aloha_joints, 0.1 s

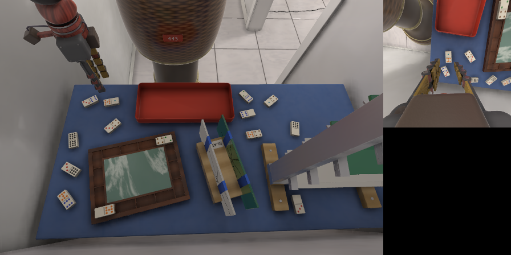R joints 36 25 33 119 0 3 -135, 335 -217 881, 0 0 -100, 98 17 0, 40. Torso joints 355. Base. Camera 719 15 1374, -41 5 -91, 5 100 4
[0.620, 0.438, 0.584, 2.070, -0.008, 0.045, -2.357, 0.30, 0.355, 0.000, 0.000, 0.000]

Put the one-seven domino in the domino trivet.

[0.621, 0.446, 0.588, 2.064, -0.012, 0.038, -2.354, 0.30, 0.355, 0.000, 0.000, 0.000]
